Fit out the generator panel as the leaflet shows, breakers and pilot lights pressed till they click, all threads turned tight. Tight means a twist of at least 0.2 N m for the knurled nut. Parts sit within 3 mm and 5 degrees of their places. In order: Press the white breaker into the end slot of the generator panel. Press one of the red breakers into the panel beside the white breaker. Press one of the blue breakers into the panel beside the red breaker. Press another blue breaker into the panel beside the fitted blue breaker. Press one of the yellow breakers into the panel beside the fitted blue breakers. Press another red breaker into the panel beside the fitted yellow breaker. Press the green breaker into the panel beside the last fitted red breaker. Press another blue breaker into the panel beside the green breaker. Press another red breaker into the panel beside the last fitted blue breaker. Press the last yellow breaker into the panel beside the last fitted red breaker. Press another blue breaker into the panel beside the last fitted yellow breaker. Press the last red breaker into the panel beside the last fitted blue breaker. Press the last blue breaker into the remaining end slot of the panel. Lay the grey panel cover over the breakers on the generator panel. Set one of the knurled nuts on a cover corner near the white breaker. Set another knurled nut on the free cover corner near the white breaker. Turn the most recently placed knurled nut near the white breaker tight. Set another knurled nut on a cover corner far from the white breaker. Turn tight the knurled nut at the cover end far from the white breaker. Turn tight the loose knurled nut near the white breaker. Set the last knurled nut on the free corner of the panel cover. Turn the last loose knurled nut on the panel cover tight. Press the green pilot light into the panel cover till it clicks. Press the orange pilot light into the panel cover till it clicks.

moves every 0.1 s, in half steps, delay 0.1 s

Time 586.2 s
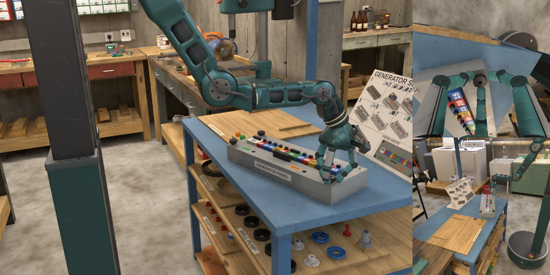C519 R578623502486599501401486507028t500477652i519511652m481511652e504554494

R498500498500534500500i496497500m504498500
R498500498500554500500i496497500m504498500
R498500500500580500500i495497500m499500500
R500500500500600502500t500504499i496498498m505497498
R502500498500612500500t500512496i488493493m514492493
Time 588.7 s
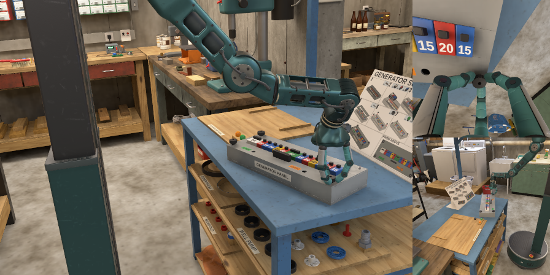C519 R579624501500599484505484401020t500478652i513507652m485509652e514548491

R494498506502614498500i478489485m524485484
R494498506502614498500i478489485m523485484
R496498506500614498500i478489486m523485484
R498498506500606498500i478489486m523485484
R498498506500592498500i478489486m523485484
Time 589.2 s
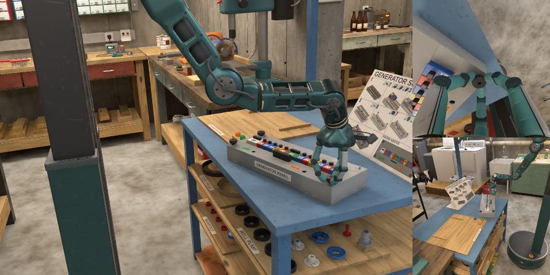C519 R578624501488599492419485444020t500478652i513507652m485509652e505553492

R500498506500556498500i478489486m523485484
R502498506500522500500i479490486m523485484
R502496506500504500500i478489486m523485484
Ri478489486m523485484
Ri478490486m523485484
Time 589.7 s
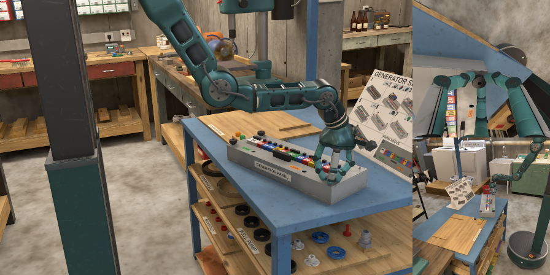C519 R578624501486599496404486475020t500478652i513507652m485509652e504554493

R500500502500500500500i478490486m523485484
Ri478490486m523485484
Ri479490486m523485484
Ri479490486m523485484
R500500500500500500500i479490486m523485484
Ri479490486m523485484
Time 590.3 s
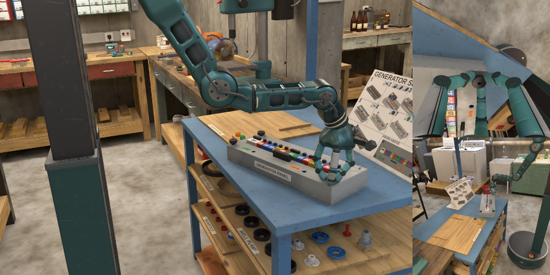C519 R578624501487599496404486475020t500478652i512507652m485509652e504554493

Ri479490486m523485484
Ri479490487m523485484
Ri480491488m522485485
R502498502500494502500t500509497i490495495m511492494
R502498506500484502500t500499500i499500500m501500500
R502498508500468502500i501500500m499500500
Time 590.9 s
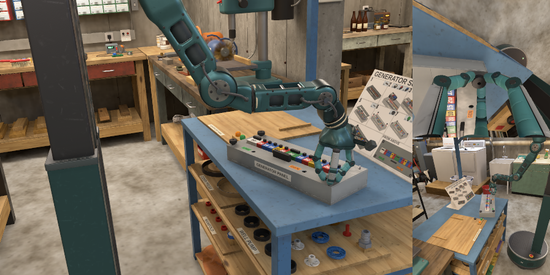C519 R578624501487599496405486472021t500478652i513507652m484509653e504554493

R500498508502448500500t500498499i501501499m499501499
R500498506502424500500t500498500i501500499
R500498502500402500500t500497500i501500499m497502500
R502498502500390500500
R500500502500386500500t500499500i499499498
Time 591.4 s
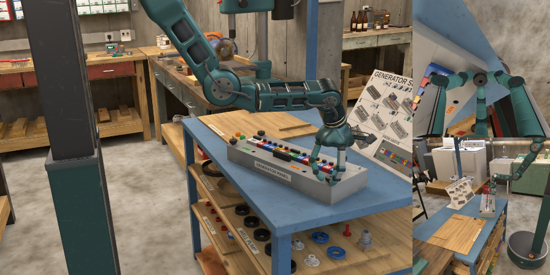C519 R578623502491599488440485421029t500474652i518510653m482511652e508552491

R500498502502386500500t500502500
R498498500502386500500t500503500
R498500500500386500500i497498498
R498500500500386502500
R498500502500388502500i496498499
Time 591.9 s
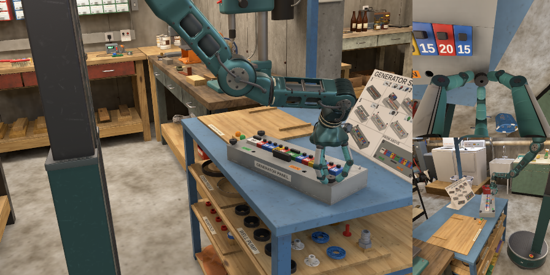C519 R578624502506599486536485408029t500476652i519511652m480511652e519544491

R498500502500386502500
R496500500498386500500i495497499
R496498498500388500500
R496498498500388502500
R498498498498386502500i495497498
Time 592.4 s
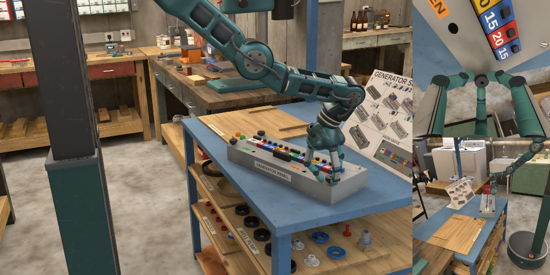C519 R578623502515599498597485482028t500476652i518510652m480511652e527537495

R498500498498386500500
R498500498498386500500
R498500498500386500500
R500500498500388500500
R502500498500386498500i496498498
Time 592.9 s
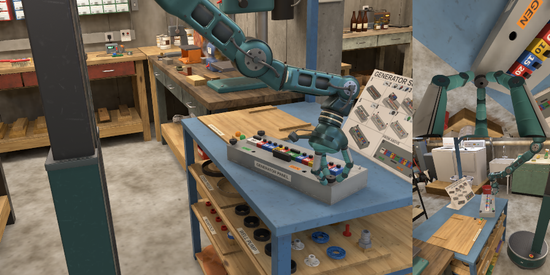C519 R578623502509599511565486574028t500476652i516509652m480512653e523541499

R502500498498386498500
R502500498498386498500
R502500500500386500500
R502500500500386500500i498499499
R502500500500388498500
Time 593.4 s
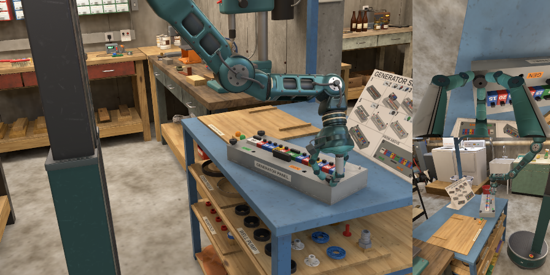C519 R578623502495599514470485594027t500476652i515509651m480512653e512549498

R502500500500388498500
R500500500500388498500i499499499
R502500500500392498500
R502500500500402500500
R502500500500430500500i499500500
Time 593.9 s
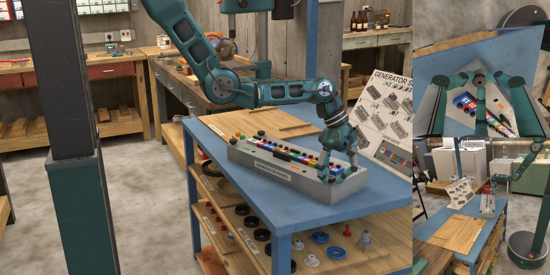C519 R578623502486599504405486527027t500476652i516509651m480512653e505554495

R502500500500466498500
Ri499500500
hold
Ri501500500
Rt500504501i501501501m505497500
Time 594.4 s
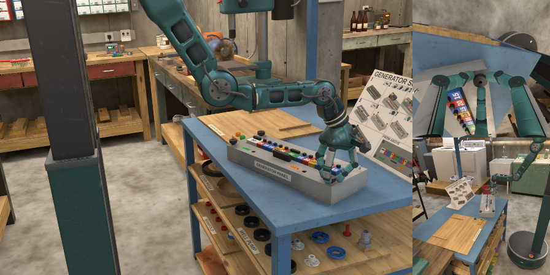C519 R578623502486599500401486505028t500476652i517510652m480512653e504554494

R500502500500504502500
R498502500500508502500t500505500m505497500
R498502500500512500500t500502499i499499500m502499499
R498502500500526500500t500509496i489494495m511494494
R498500498500546500500t500517492i481489489m519489488
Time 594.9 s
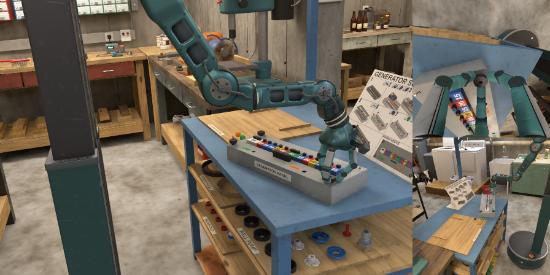C519 R578623502486599502402486515023t500479653i517510652m484509653e505554495

R498500498500552500500t500518491i480489488m520488487
R498500498500546500500t500516493i484491491m518490490
R498498498500540500500t500517492i482490489m520488488
R498498498500538502500t500515493i485491491m517490490
R498500498500538502500m517489490
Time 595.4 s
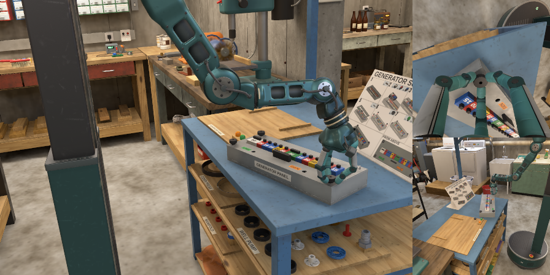C519 R578624502488599508416486553021t500480652i515509651m484509652e506553496

R498498498500538500500t500517492i482490490m520488488
R498498498500536500500t500519491i480488488m522487486
R498498498500536502500t500519490i479488487m523486485
R498498498500538502500m523486485
R496498498500538502500m523486485
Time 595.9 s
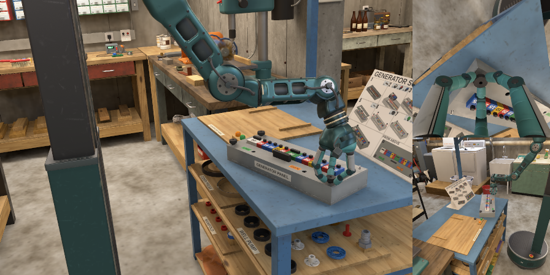C519 R579624502492599512439486578020t500480652i515509651m484509652e509551497

R496498498500538500500
R496498498500538500500
R496498498500556502500
R496498498500586502500
R494498498500606502500
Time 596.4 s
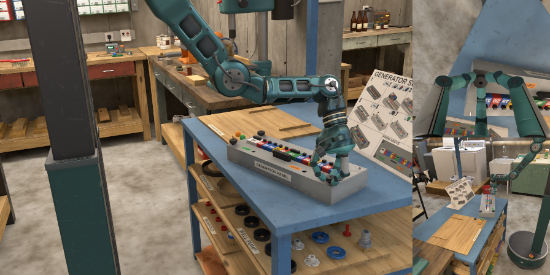C519 R579624502498599514483486597020t500480652i515509651m484509652e513548499

R494498498500614502500m523485485
R494498500500614502500m523485485
R494498500502614502500m523485485
R494498500502614502500m523485485
R494498500502614502500t500518491m523485485
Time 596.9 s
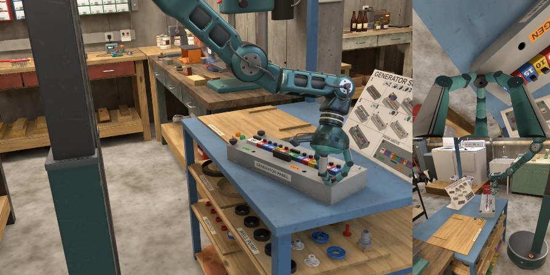C519 R579624502512599509574485566020t500481652i515509651m484509652e524539499

R494498500502616502500m523485485
R494498502502616502500m523485484
R494498502502616502500m523485484
R494498502502614500500m523485484
R496498502504614500500i478488486m523485484
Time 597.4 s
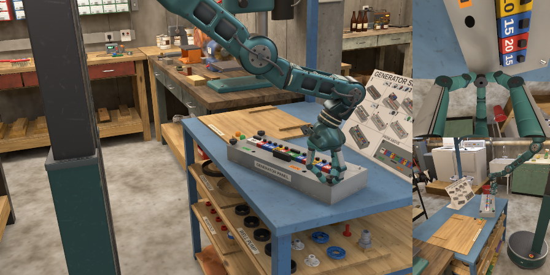C519 R579624502514599494594485471020t500481652i516509652m484509652e527537495

R496498502504616500500m523485485
R496498502502616500500m522485485
R496498502502614500500m522485485
R496498502502616498500m522485485
R498498502502616498500m522485485
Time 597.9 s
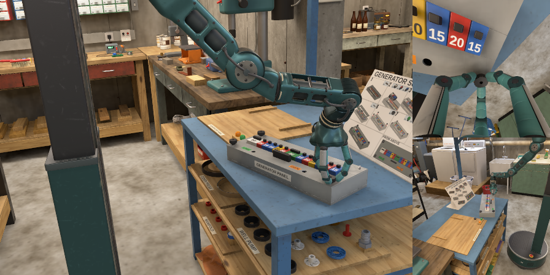C519 R579624502503599485524485404020t500480652i516509652m485509652e517546491

R498498502502616498500m522485485
R498498500500616498500m522485485
R498498500500614498500m522485485
R498498500500614498500m521486485
R498498500500610498500m521486485
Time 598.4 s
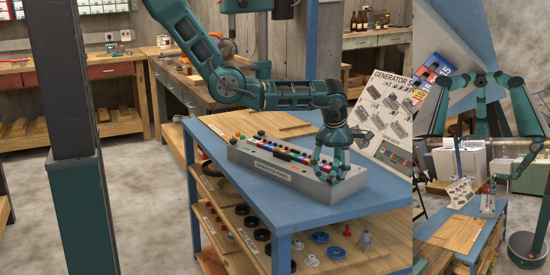C519 R579624502489599490430485430020t500480652i516509652m485509652e507552492

R498498500500600498500m521485485
R498498500500570498500m521485485
R498498500500534498500m521485485
Rm521485485
Rm521485485
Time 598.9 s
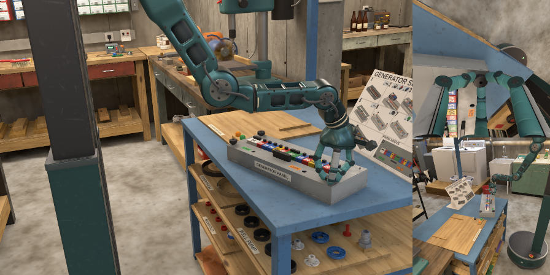C519 R578624502486599497404486474020t500480652i515509652m485509652e504554493

Rt500518491i480488487m520486486
R498496500498494500500t500509497i490494495m510493495
R498496502498484500500t500499500i500500501m500500501
R498498502500466500500i501500500m499500500
R498498502500448500500t500499499i501501499m499501499
R498498502500424500500t500499499i501501499m498501499
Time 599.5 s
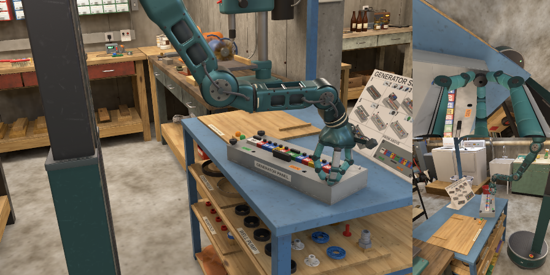C519 R578624502487599494410486459024t500477653i517510652m484509652e505554493

R500498502500402500500t500498500i502501500m497502500
R500500502502390500500t500499500i502501500
R502500500502386500500t500499500i502501500
R500498500500386500500t500501500
R500498500500388500500
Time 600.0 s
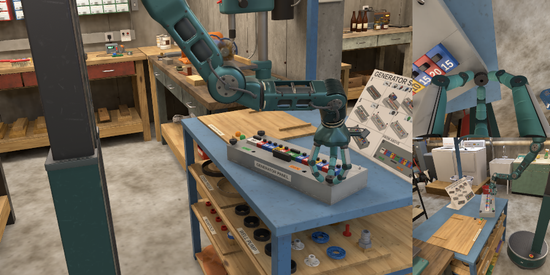C519 R578624502497599486477485404030t500475652i520512652m481511652e512549491

R500500500500388500500i499500500
R500500500500388502500
R498498500500386502500
R498498500500386500500
R498500500500386500500
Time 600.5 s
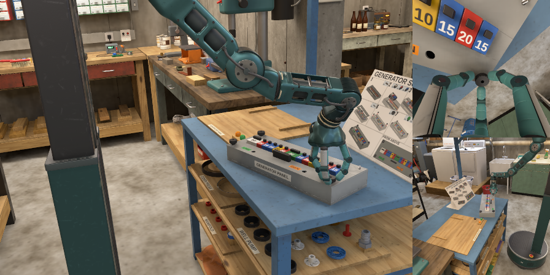C519 R578623502510599489570485430030t500476652i520512652m481511652e523541493

R498500498500388502500
R500498498500388502500i499499499
R500498500500386502500
R500500500500386500500
R500500500500388500500
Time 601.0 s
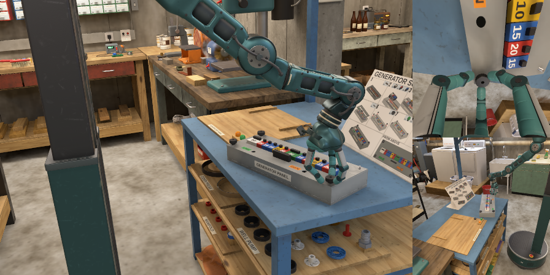C519 R578623502514599504596486523029t500476652i520511652m481511652e527537497

R500500500500388500500
R502498500498388500500
R500500500498386498500
R502500500500386498500
R500502500500386500500
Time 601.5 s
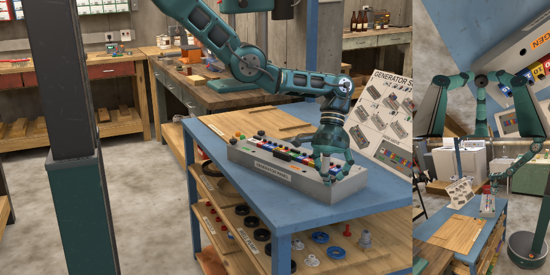C519 R578623502504599514531486594030t500476652i519511651m480512652e518545499

R502502500500388500500m501499499
R502500502500388498500
R502500502500386498500
R500500502500386498500i501500500
R500500502502388498500m499500500
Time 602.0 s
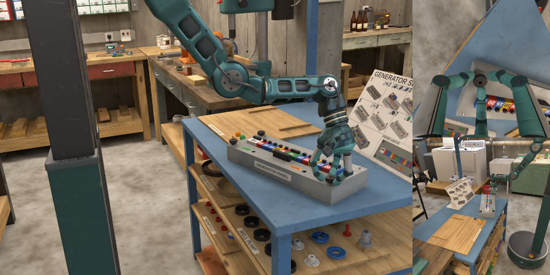C519 R578623502490599510435486575029t500476652i519511651m481511652e508552497

R500500500502394498500m498501501
R502500500500402498500i501501501
R502500500500430498500
R502500500500466500500
Rt500499500
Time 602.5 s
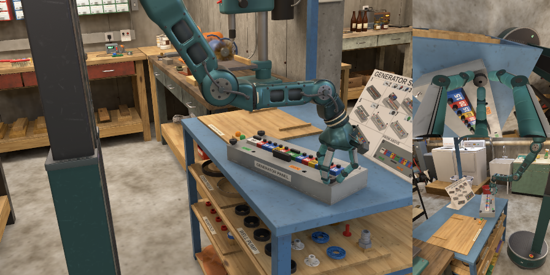C519 R579623502486599501401486506031t500476652i521512652m479512652e504554494

Ri501500500m499501500
Rt500501500i499500500m501500500
R498500500t500505500i496498500m504498500
R498500500500504500500
R498500500500508500500t500502500i496498500m504498500
R498502500500512500500t500499500i496498500m504497500
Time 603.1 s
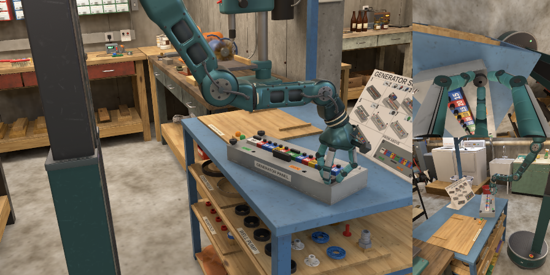C519 R578623502486599501401486507026t500478653i518510652m482510652e504554494

R498502500500526500500i496498500m505497500
R498500498500546500500t500502499i499500499m501499499
R500500498500570500500t500511496i491495495m509494495
R500502498500594500500t500518492i483490489m518489488
R498500498500608502500t500519491i481489488m520488487
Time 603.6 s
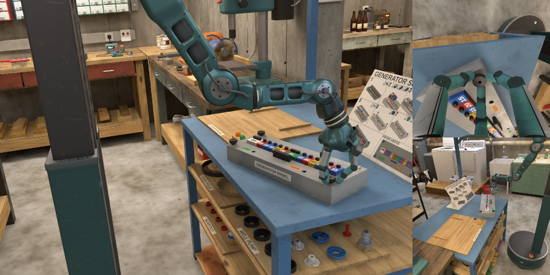C519 R578624502487599507412486545022t500478653i515509652m484509652e506553496

R498498498500614502500t500520491i480488488m522487486
R498498498498614500500t500520490i479488487m523486485
R496498498498614500500m523486485
R496498498500614502500m523486485
R496498498500616502500
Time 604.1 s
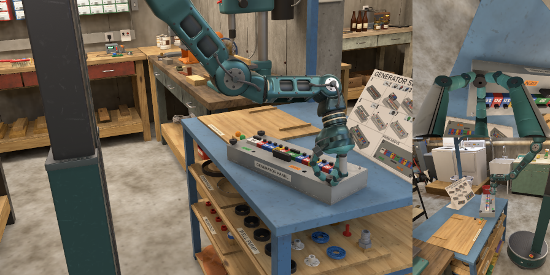C519 R578624502500599514492486599020t500479652i514508651m484509652e516546499

R496498498500614502500
R494498498502614502500
R494498498502616502500
R494498498502616502500
R494498498502616502500
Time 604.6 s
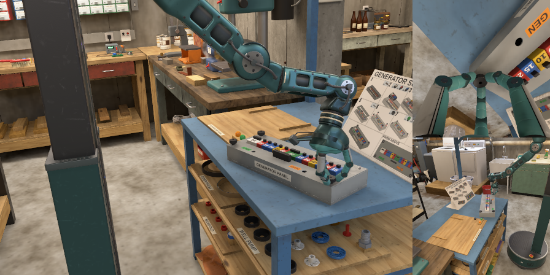C519 R579624502512599508581486557020t500480652i515508651m484509652e526537498

R494498500502614500500
R494498500502614500500
R494498500502614500500
R494498500502616500500
R494498502504616500500
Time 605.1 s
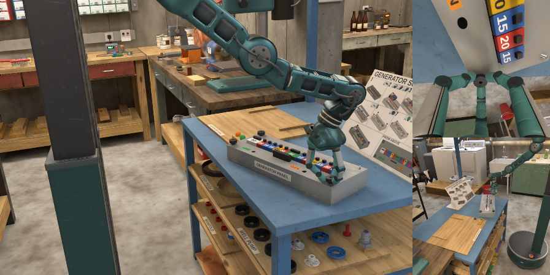C519 R579624502513599493591485461020t500480652i515509652m485509652e526538494

R494498502504616500500
R494498502502616498500
R496498502502616498500
R496498502502616498500
R496498502502616498500
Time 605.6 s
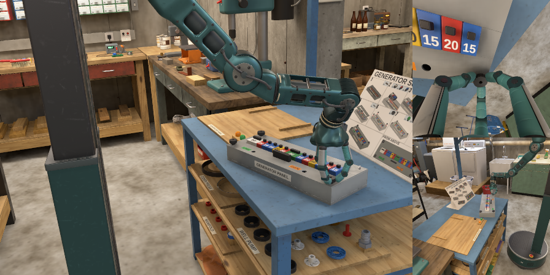C519 R579624502501599485514485402020t500480652i515509652m485509652e515547491

R496498502502616498500
R498498502500616498500
R498498502500616498500
R498498502500608498500
R498498500500600498500
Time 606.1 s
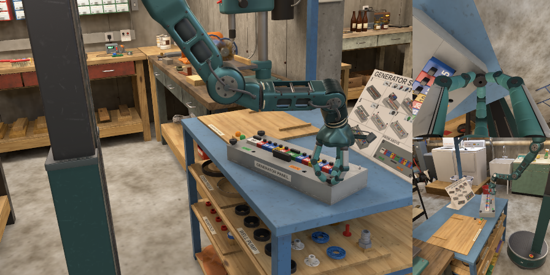C519 R578624502488599491423485438020t500479652i515509652m485509652e506553492

R500498502500572496500
R500498502500534496500
hold
Rt500519491i479487486m522486485
Ri480488487m521486486
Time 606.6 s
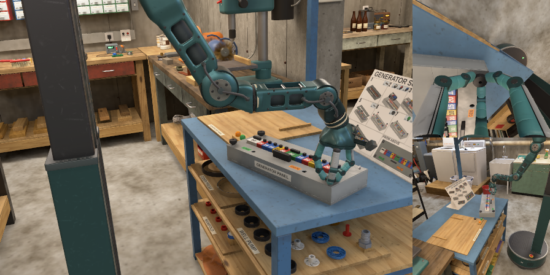C519 R578624502486599496404486474020t500479652i515508652m485509652e504554493

R500496502500494500500t500509496i490494494m511493494
R500496502500486500500t500499500i500500501m501500500
R500498502500468500500i501500500m499500500
R500498502500448500500t500499500i501501500m499501500
R498498502500424500500t500499499i501501499m498501499
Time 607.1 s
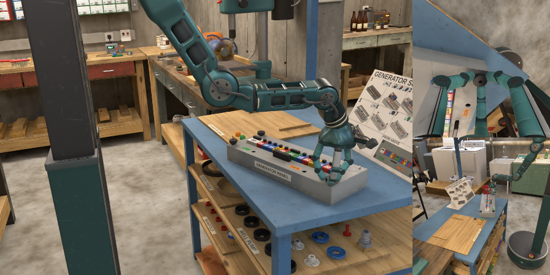C519 R578624502487599493412485454025t500476652i517510652m484510652e505554493

R498498502500402500500t500498499i502501499m497502499
R500500502502390500500t500498500m498501500
R502498500502386500500t500498500i501501499
R500498500502386500500t500501500
R500500500500386500500t500502500
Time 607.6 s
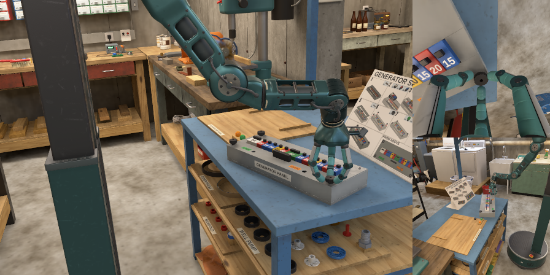C519 R578623502498599486487486402031t500474652i520511652m481511652e512549491

R500500500500388500500
R498500500500388500500
R498500500500386500500i499499500
R498500500500386502500
R498498500500388502500i498499500
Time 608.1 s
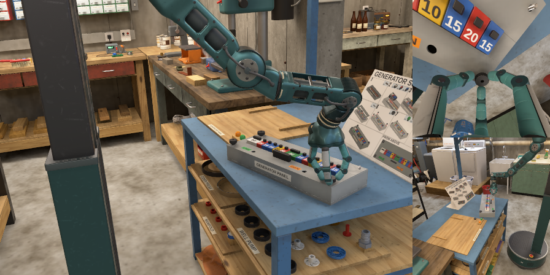C519 R578624502512599491577485438029t500476652i520512652m481511652e523541493

R500498500500388502500
R500498500500386500500i498499500
R498498500500386500500i498499500
R498500498500388500500
R500500498500388500500
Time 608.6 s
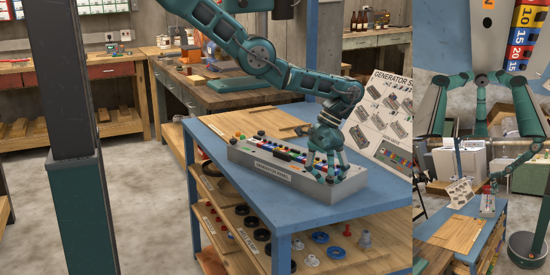C519 R578623502514599505593485533029t500476652i519511652m481511652e527537497

R502500500498386500500
R502500500498386500500
R502500502500386500500
R500500500500386498500i500500499
R500500502500386498500
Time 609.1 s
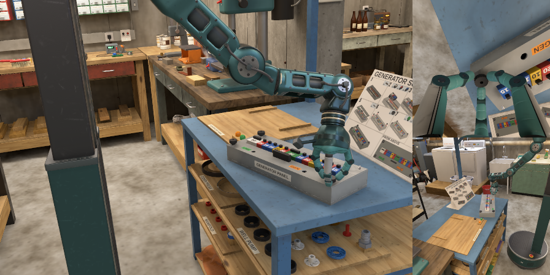C519 R578623502503599514521485597028t500476652i518511652m480511652e518544499

R500500502500388498500i501500500
R502502502500388498500
R502502500500386498500m501499499
R502500502500386498500
R502500502502388498500
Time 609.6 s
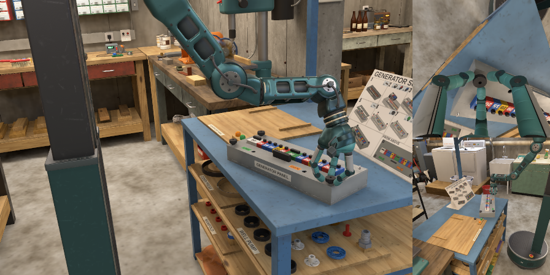C519 R578623502489599509428486568029t500476652i519511652m481511652e508552497

R502500502502392498500m499500500
R502500502502402498500i502501500m498501500
R502500502502430498500
R502500500500466498500
Rt500499500
